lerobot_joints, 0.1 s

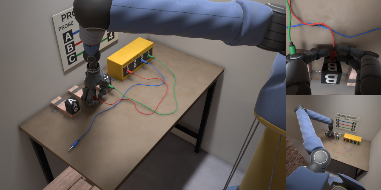R joints 106 34 118 102 52 5 128, 333 -864 46, 1 0 -100, 99 13 1, 21, tips 0 -22 158, 15 20 160, -15 21 160. Torso joints 779. Base. Camera 962 -31 979, -57 -49 -66, -66 75 1
{"j1.pos": 105.8, "j2.pos": 33.6, "j3.pos": 118.0, "j4.pos": 102.4, "j5.pos": 52.1, "j6.pos": 4.7, "j7.pos": 128.1, "grip.pos": 14, "thumb_x.pos": 0.0, "thumb_y.pos": -22.5, "thumb_z.pos": 158.3, "index_x.pos": 15.2, "index_y.pos": 20.3, "index_z.pos": 160.0, "middle_x.pos": -15.2, "middle_y.pos": 20.9, "middle_z.pos": 159.9, "t1.pos": 779.5, "forward.pos": 0.0, "left.pos": 0.0, "turn_left.pos": 0.0}

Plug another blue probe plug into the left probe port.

{"j1.pos": 105.9, "j2.pos": 33.6, "j3.pos": 117.9, "j4.pos": 102.4, "j5.pos": 52.1, "j6.pos": 4.8, "j7.pos": 128.1, "grip.pos": 17, "thumb_x.pos": 0.0, "thumb_y.pos": -24.4, "thumb_z.pos": 158.8, "index_x.pos": 15.2, "index_y.pos": 22.3, "index_z.pos": 160.0, "middle_x.pos": -15.2, "middle_y.pos": 23.2, "middle_z.pos": 159.7, "t1.pos": 779.5, "forward.pos": 0.0, "left.pos": -0.1, "turn_left.pos": 0.0}
